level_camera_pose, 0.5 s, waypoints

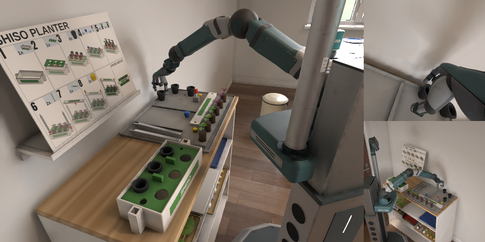R -130 493 1163, -1 100 0, -74 -1 67, 40, tips 15 9 124, 15 85 125, 6 44 74. Base. Camera 1438, -2 51 86, 100 4 0
R468623541499600500426499567040t500500500i500500500m500500500 B500500500

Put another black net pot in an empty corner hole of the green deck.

R467625555500600500429500570041
